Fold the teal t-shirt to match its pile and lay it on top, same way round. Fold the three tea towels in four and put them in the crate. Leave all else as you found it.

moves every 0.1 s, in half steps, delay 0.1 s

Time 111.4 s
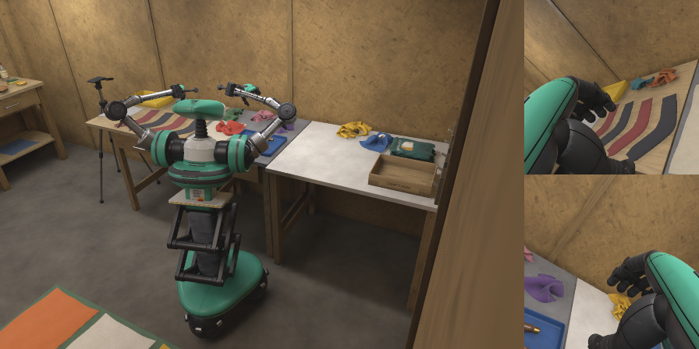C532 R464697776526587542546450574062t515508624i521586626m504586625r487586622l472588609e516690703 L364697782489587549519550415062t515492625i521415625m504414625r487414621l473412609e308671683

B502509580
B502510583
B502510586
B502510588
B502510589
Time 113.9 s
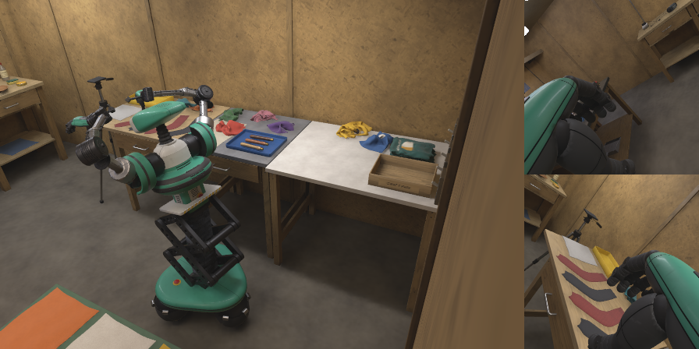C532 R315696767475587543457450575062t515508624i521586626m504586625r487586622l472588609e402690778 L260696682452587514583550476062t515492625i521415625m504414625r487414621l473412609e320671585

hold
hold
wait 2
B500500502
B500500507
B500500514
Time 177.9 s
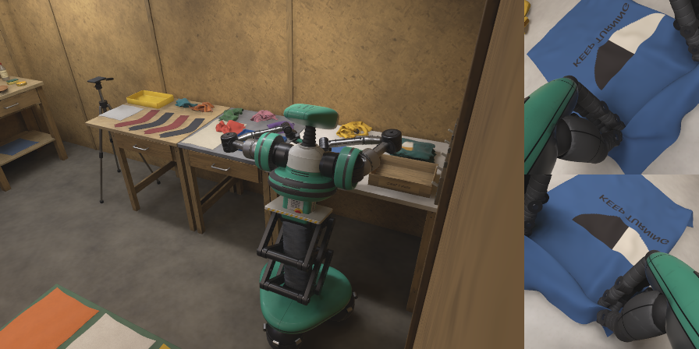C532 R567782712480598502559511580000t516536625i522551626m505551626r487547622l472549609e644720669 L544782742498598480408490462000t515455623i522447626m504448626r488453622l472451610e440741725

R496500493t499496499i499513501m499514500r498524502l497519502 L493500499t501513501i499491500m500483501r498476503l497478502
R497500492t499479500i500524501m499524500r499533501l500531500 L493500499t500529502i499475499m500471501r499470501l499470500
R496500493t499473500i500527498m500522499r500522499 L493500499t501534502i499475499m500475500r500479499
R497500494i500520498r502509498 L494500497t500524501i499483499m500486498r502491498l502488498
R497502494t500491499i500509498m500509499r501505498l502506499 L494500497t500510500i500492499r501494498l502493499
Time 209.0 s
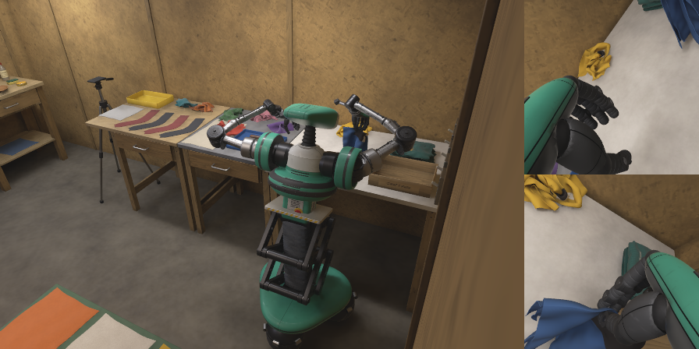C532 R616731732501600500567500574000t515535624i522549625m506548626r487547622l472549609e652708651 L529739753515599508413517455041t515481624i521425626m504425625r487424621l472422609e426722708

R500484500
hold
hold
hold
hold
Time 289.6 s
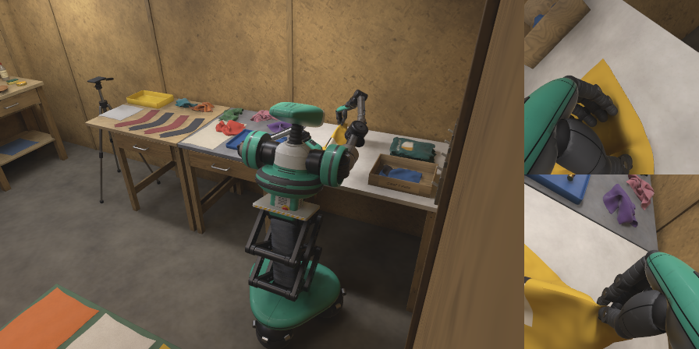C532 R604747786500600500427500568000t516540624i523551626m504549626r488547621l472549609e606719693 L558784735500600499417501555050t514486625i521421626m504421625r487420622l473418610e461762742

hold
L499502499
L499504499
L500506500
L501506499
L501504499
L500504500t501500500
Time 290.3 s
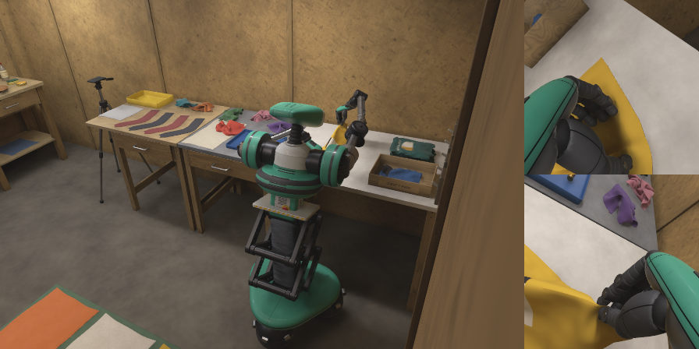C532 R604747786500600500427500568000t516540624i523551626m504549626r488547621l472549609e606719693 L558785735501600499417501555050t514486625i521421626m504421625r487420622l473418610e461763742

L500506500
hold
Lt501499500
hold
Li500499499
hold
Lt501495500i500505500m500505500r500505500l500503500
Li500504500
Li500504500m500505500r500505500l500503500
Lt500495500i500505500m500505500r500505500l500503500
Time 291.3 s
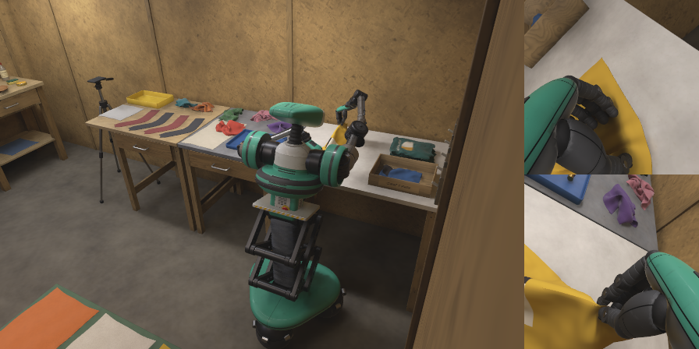C532 R604747786500600500427500568000t516540624i523551626m504549626r488547621l472549609e606719693 L558785735500600500417501555044t515484624i521425625m504426625r487425622l473421610e461763742

Lm500505500r500505500l500503500
Lt500495500m500505500r500505500l500503500
Lt500495500i500504500m500505500r500505500l500504500
Lt500495500i500504500m500505500r500505500
Lt500495500i500504500m500505500r500505500l500504500
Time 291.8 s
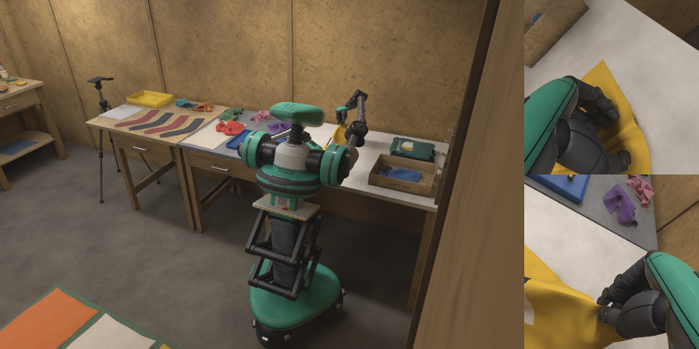C532 R604747786500600500427500568000t516540624i523551626m504549626r488547621l472549609e606719693 L558785735500600500417500555034t515480625i521430625m504433625r487432622l473426610e461763742

Lt500494500i500504500m500505500r500505500l500504500
Lt501494500i500504500m500505500r500505500l500504500
L500504500t501494500i500504500m500505500r500505500l500505500
Lt501493500i500504500m500505500r500505500l500505500
L499506499t500493500i500504500m500505500r500505500l500505500
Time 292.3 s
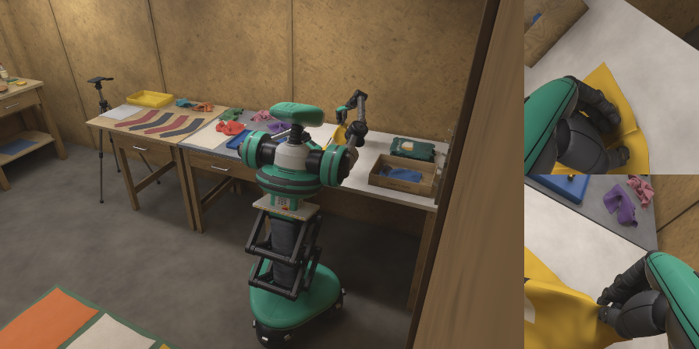C532 R604747786500600500427500568000t516540624i523551626m504549626r488547621l472549609e606719693 L558785735500600500417500555021t515475625i521436625m504440625r487440622l472433610e461763742

Lt500493500i500504500m500505500r500505500l500506500
Lt500493500i500505500m500505500r500505500l500506500
Lt501493499i500505500m500505500r500505500l500506500
Lt501493499i500505500m500506500r500505500l500506500
Lt501493500i500505500m500506500r500506500l500506500
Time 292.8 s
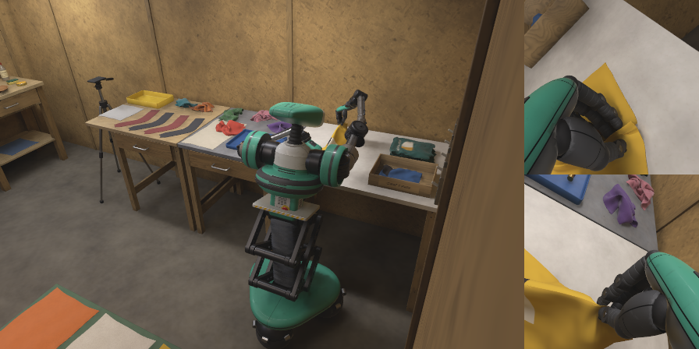C532 R604747786500600500427500568000t516540624i523551626m504549626r488547621l472549609e606719693 L558785735500600500417501555005t515466624i521443625m504448625r487448622l472441610e461763742

L500504500t500495500i500505500m500505500r500506500l500506500
Lt500494500i500505500m500504500l500506500
Lt500499499i500506499m500502499l500506499
Li500507499
L499508501t501490497i500505498m501504498
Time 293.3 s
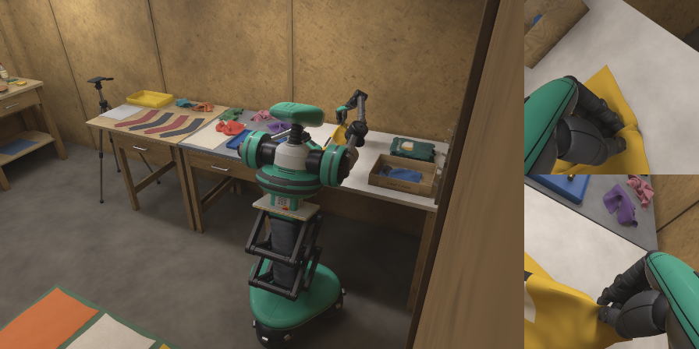C532 R604747786500600500427500568000t516540624i523551626m504549626r488547621l472549609e606719693 L558785735501600500417501555001t515466625i521448626m504451626r487453622l472451609e461763742

L499506501t502477493i499509496m501507497
Lt504466486i498514493m501509495
Lt504464484i498517492m501511495
L500506500
hold
hold
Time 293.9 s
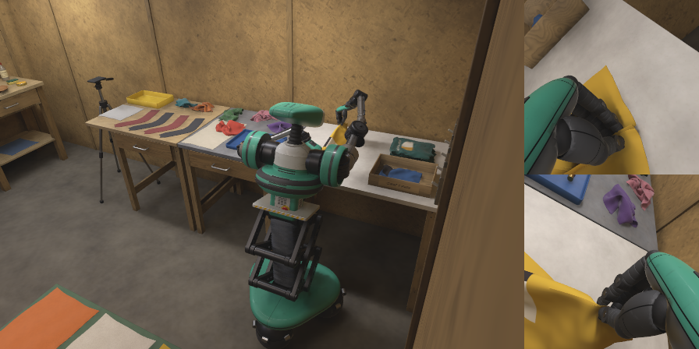C532 R604747786500600500427500568000t516540624i523551626m504549626r488547621l472549609e606719693 L558785735501600500417501555000t514463625i519448626m503451626r487453622l472451609e460763742

hold
hold
hold
hold
L500504500
hold
L500506500
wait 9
L499494499
L496482496500502500500
L493462493500504500500
L487450490500504500500
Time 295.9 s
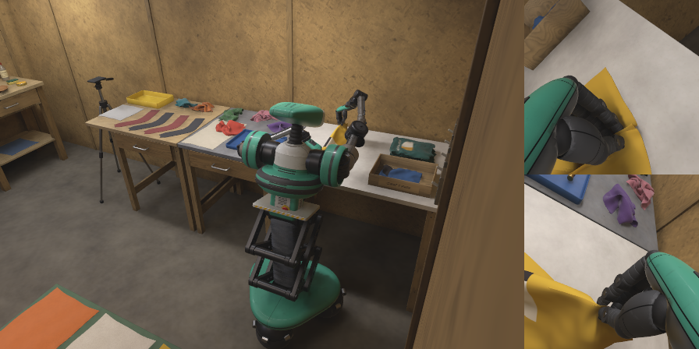C532 R604748786500600500427500568000t516540624i523551626m504549626r488547621l472549609e606719693 L557782734501600500417501556000t514463625i519448626m502451627r487453622l472451609e461762743

L486444489500504500500
L484444487500506500500
L486444486500506500500
L484444484500506500500
L483446483499508501500
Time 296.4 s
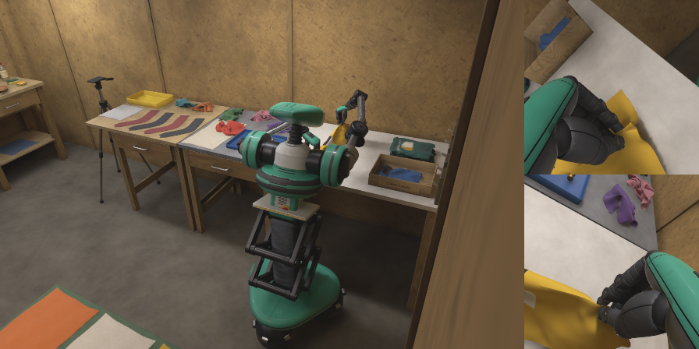C532 R604747786500600500427500568000t516540624i523551626m504549626r488547621l472549609e606719693 L554767731501600500420501560000t514463625i519448626m502451627r487453622l472451609e461757745

L482446484499508501500
L482448484500508500500
L482448482500506500500
L480448480500506500500t505465484i500519492
L479450482499508501500
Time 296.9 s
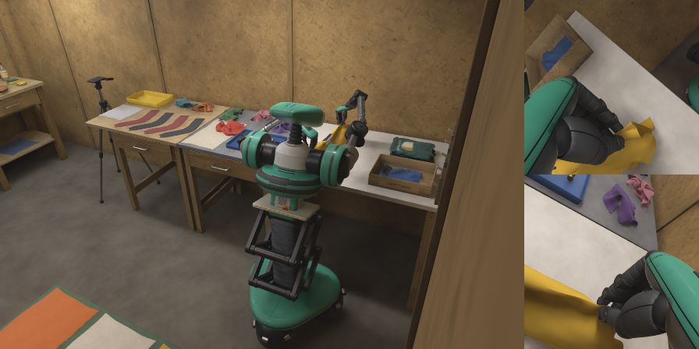C532 R604747786500600500427500568000t516540624i523551626m504549626r488547621l472549609e606719693 L549754727501600500424501565000t514462625i520448626m502451627r487453622l472451609e463752747

L482458484499508499500
L487470487t505465483
L493484493500502500500
hold
L499500499499500501500
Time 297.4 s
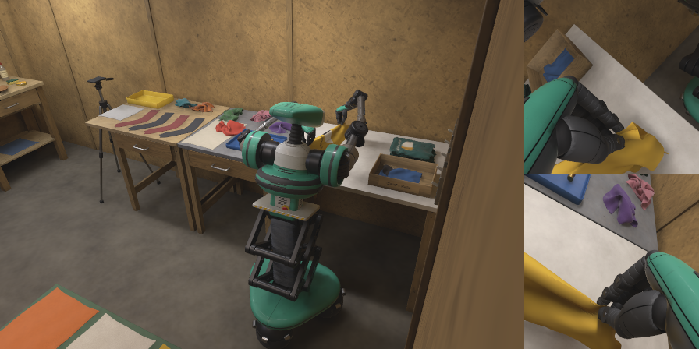C532 R604747786500600500427500568000t516540624i523551626m504549626r488547621l472549609e606719693 L546747724501600500427501568000t514462625i520448626m502451627r487453622l472451609e463749748

hold
hold
hold
hold
hold
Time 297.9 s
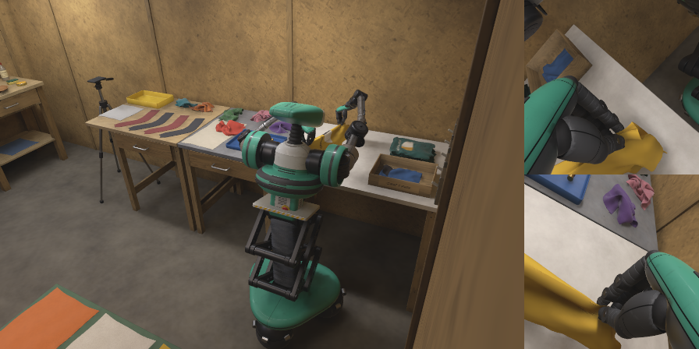C532 R604747786500600500427500568000t516540624i523551626m504549626r488547621l472549609e606719693 L546748724501600499426501568000t514462625i520448626m502451627r487453622l472451609e463750748

hold
hold
hold
hold
hold
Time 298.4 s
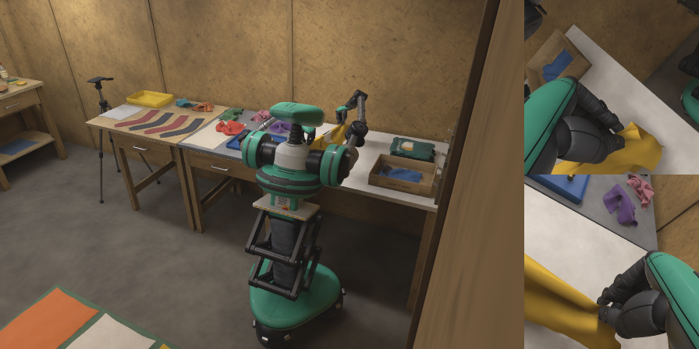C532 R604747786500600500427500568000t516540624i523551626m504549626r488547621l472549609e606719693 L546748724501600499426501568000t514462625i520448626m502451627r487453622l472451609e463750748

hold
hold
hold
hold
hold
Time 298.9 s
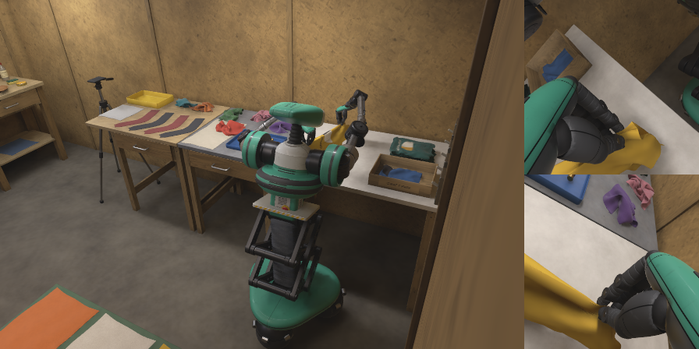C532 R604747786500600500427500568000t516540624i523551626m504549626r488547621l472549609e606719693 L546748724501600499426501568000t514462625i520448626m502451627r487453622l472451609e463750748

hold
hold
hold
hold
hold
R508502497 L508500497
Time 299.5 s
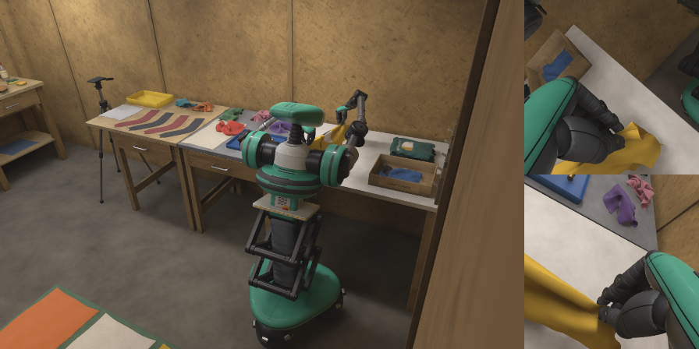C532 R604747786500600500427500568000t516540624i523551626m504549626r488547621l472549609e606719693 L546748724501600499426501568000t514462625i520448626m502451627r487453622l472451609e463750748

R518508493 L518504493
R530516487 L530512487499502499500
R534522483 L534520483
R535528482 L534528480
R532532479e537518477 L532532479e516508501
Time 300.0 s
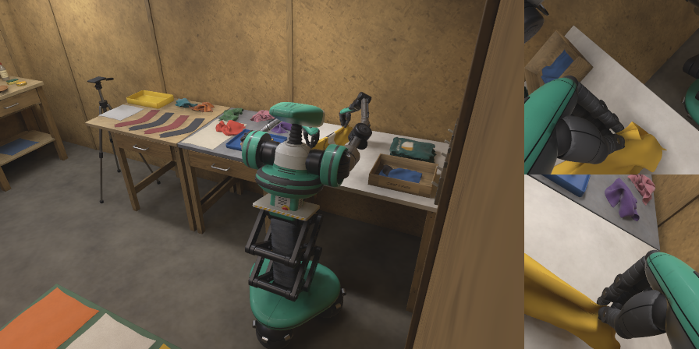C532 R610752783500600500427500568000t516540624i523551626m504549626r488547621l472549609e612723690 L553752721501600498427502568000t514462625i520448626m502451627r487453622l472451609e469751748

R530534479 L530534479e514510497
R531532477 L528532477
R530534476 L528534477
R530532476 L528534477
R528534477 L528534474
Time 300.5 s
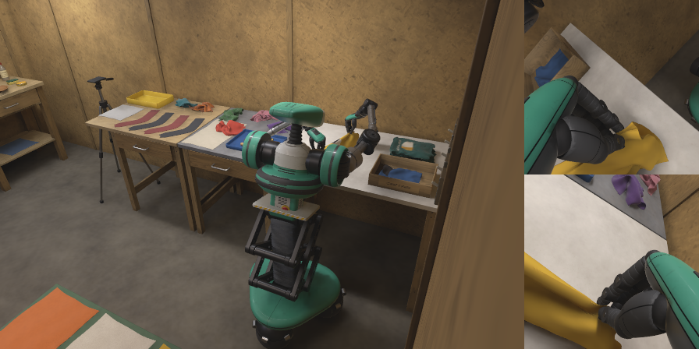C532 R618761777500600500427500568000t516540624i523551626m504549626r488547621l472549609e621728684 L560760716501600498427502568000t514462625i520448626m502451627r487453622l472451609e473755747

R528532477 L527532476
R527534476 L527532476
R528534474 L527534476
R528534474 L528534474
R527534476 L527534476
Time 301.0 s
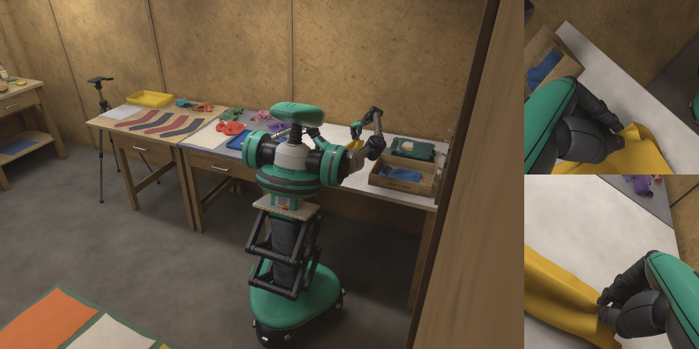C532 R625770771500600500427500568000t516540624i523551626m504549626r488547621l472549609e627734677 L568769709501600498427502568000t514462625i520448626m502451627r487453622l472451609e479759745

R527532476 L525532474
R527532476 L527532476
R528530474 L528532474
R530530473 L527530473
R531528472 L528528472
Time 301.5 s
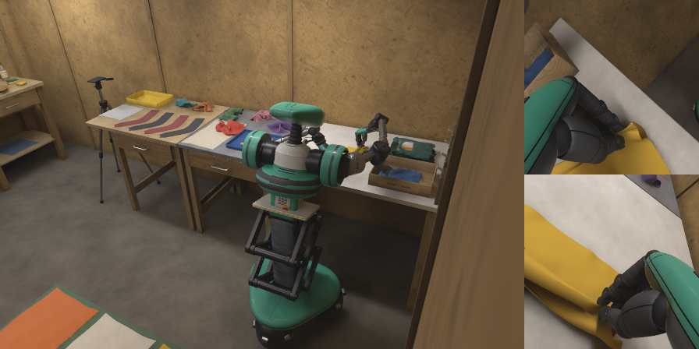C532 R633778765500600500427500568000t516540624i523551626m504549626r488547621l472549609e632739671 L575778703501600498427502568000t514462625i520448626m502451627r487453622l472451609e484762743

R528526472 L528526472
R524520476 L525520474
R518514482 L518512482
R511506489 L508506491
hold
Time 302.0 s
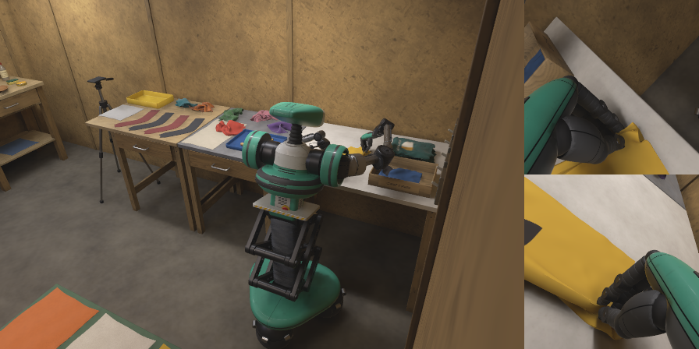C532 R638783760500600500427500568000t516540624i523551626m504549626r488547621l472549609e634742667 L580782698501600498427502568000t514462625i520448626m502451627r487453622l472451609e489764741

R500498500499500499500 L500500497
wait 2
R500500500
Rt503530485i496484492 Lt505465484r500499500
R501500499t502519491i497492496m500499498r499507501l498506501 L501500499t504477490i500510495m502503496r500493501l498494502
R504500496t500496498i498509499m499511500r499516501l498515501 L503500497t502500498i501492500m501490499r499482501l498484502
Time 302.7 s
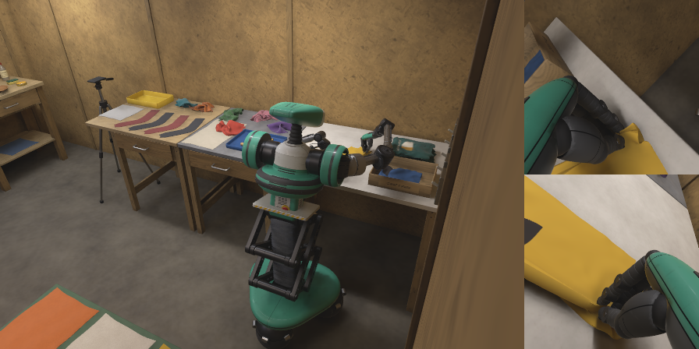C532 R638783760500600499427500568000t516541624i523552626m504549626r488547621l472549609e634741667 L581782698502600498427502568000t514462625i520448626m502451627r487453622l472451609e490765741

R506500494t499480501i500520500m500521501r499528502l499523501 L504500496t501516499i501480499m501478498r500476500l500477501
R506500494t500476501i499518500m500524500r500518500l502522499 L506500494t501521500i500480500m501479499r500482500
R504502496i499517500m500516500r501509499e504494496 L506500494i500483499r501492499
R504502496t500492500i499507500m500507499r501504498 L504500496t500508500i500493500r501494499l502493499
R506500494t500499500 L504500496i500499500m500498500
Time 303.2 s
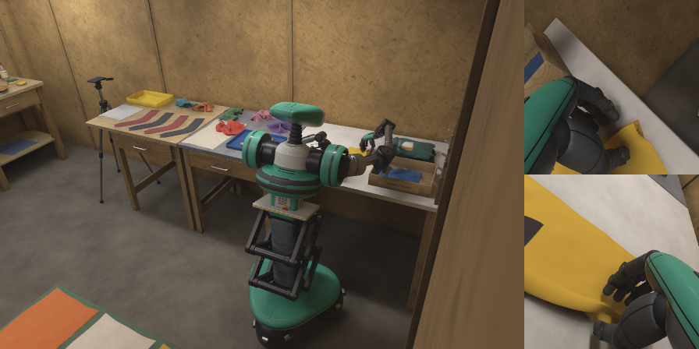C532 R640783759500600499427500568039t515519624i521573626m504574626r487571622l472576609e635741666 L582783697501600498427502568039t515481625i521426625m504427625r487430622l471427610e491765741

R504500493 L506500494
R503500494i500499500 L506502494i500501500
R504498496 L504498496
R503482497 L501484499
R501464499 L500464500
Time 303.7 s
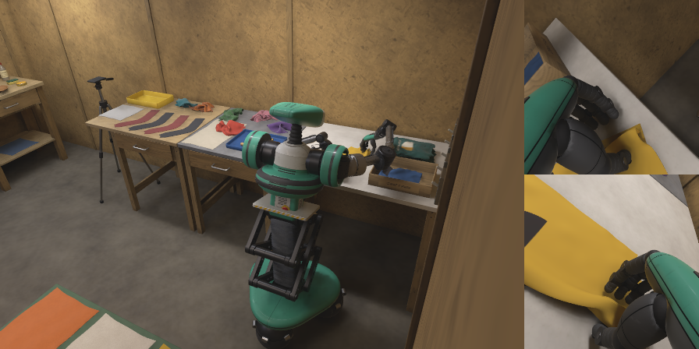C532 R641783758500600499427500568040t515519624i521574626m504574625r488575621l473576609e635741665 L583783696501600498427502568040t515481624i521426625m504426625r488425621l473423609e493764740

R500446500 L499448499
R499442501 L499442499
R493452504 L494452503
R487470510500502500500 L486470511
R477480523500506500500 L469482523
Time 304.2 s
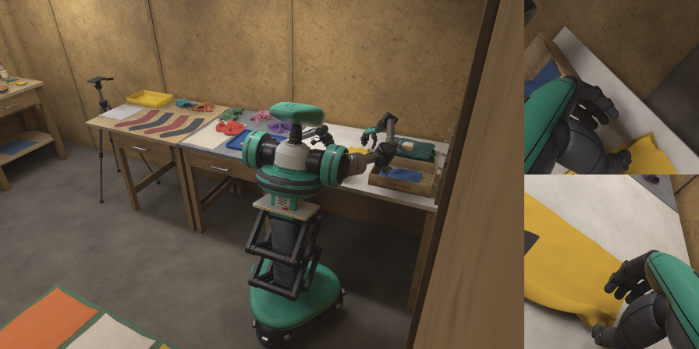C532 R640771758500600500427500568040t515519624i521574626m504574625r488575621l473576609e635736667 L582771696502600498427502568040t515481624i521426625m504426625r488425621l473423609e495760742

R465482535500508500500 L456486533e455492517
R453486547500510500500 L439488544
R449490554500512500500 L432490551
R453494550501512501500 L436494547
R462498538501508501500 L451498535
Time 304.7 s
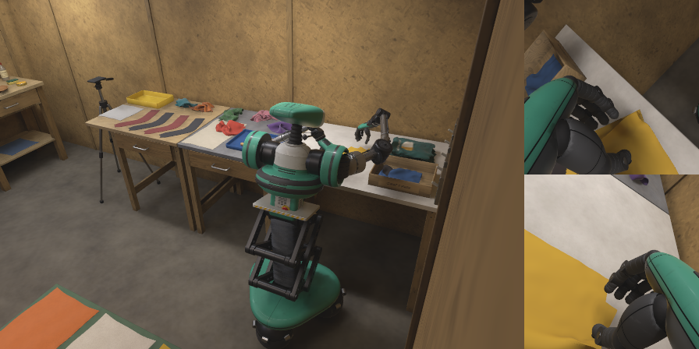C532 R630768769500600499433500574040t515519624i521574626m504574625r488575621l473576609e630735674 L569768706502600498427503568040t515481624i521426625m504426625r488425621l473423609e479759746

R479500521500504500500e489492511 L473500518
R493498507
hold
hold
R496508504501496499500t500503500i500497500m500497500r500498500l500497500 L500506497503496497500t500497500i500503500m500503500r500502500l500501500
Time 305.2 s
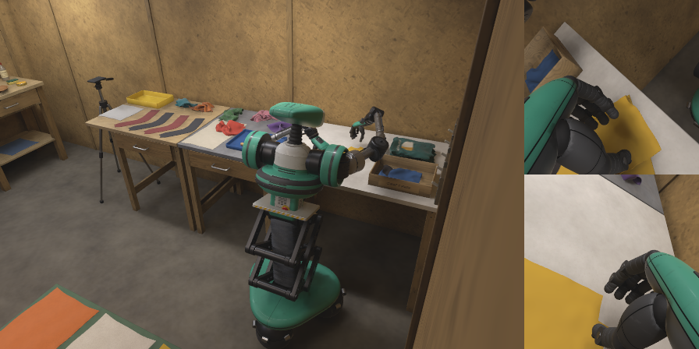C532 R626768772500600500435500576040t515519624i521574626m504574625r488575621l473576609e629734676 L564768709502600498427502568040t515481624i521426625m504426625r488425621l473423609e476759746

R493516510501492499500t500504500m500499500r500497500 L499514493506494494500t500495500i500502500m500501500r500503500l500503500
R489528517500486500500t500512498i500493499m500497500 L500526489508490491500t501487498i500506499m500503499
R490534518499484499500t500502500i500498500m500499500 L500534486511490491500t500498500i500501500m500501500
R489538517499486499500t500499500i500501500 L500538489510492493500t500492498i500506499m500504499
R493538510500490497500 L500538492507494493500t499505501i500498501m500501501
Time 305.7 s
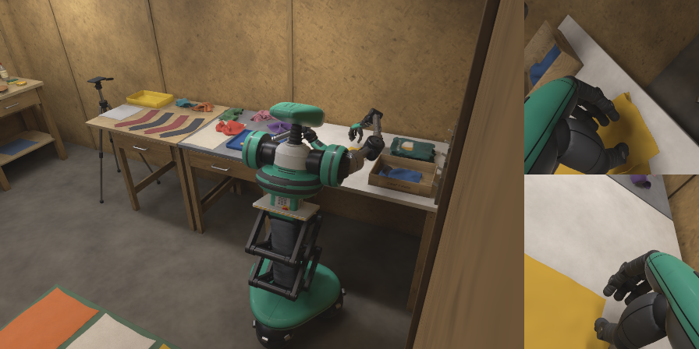C532 R624774776501600499428501569028t515527624i521569625m504571625r488572621l472574609e622734683 L564773707507600505423502564028t516473624i521430625m504428625r488428621l473426609e471762744

R496540504i500501500 L500538494
R499542501 L499540496
R500536500 L499534499i500499500
R500526500 L500526500
R500512500 L500514500
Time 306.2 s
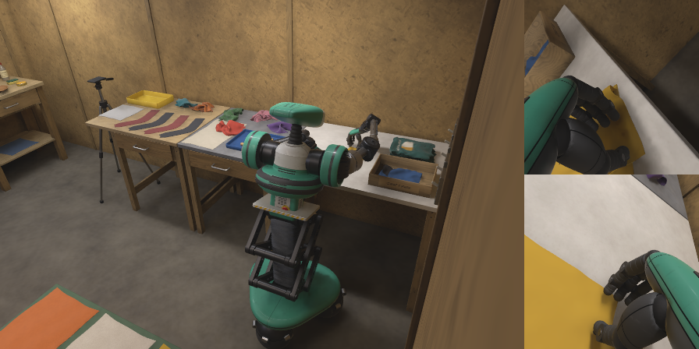C532 R624784777501600499426501567033t515523624i521571625m504571625r488572621l472574609e620738684 L564783707509599507422503562032t515477624i521429626m504429626r488428621l473426609e468766742

hold
hold
hold
R500500500
R500504500 L500502500
R500506500 L500504500
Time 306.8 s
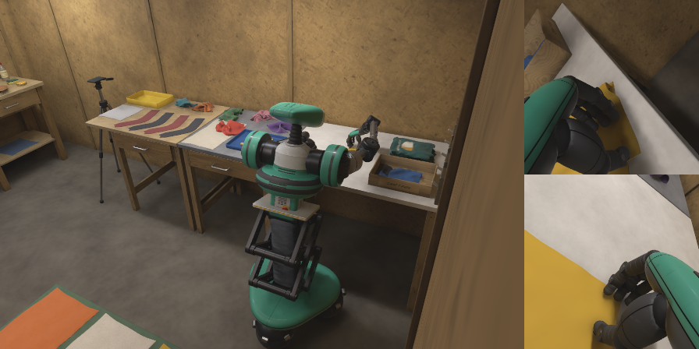C532 R624785777501600500426501567033t515523624i521571625m504571625r488572621l472574609e620739684 L565784707509599507422503562032t515477624i521429626m504429626r488428621l473426609e467766741

R499506499 L500506500
R500506497 L500504500
R501506499 L500504500
L500506500
Lt500501500
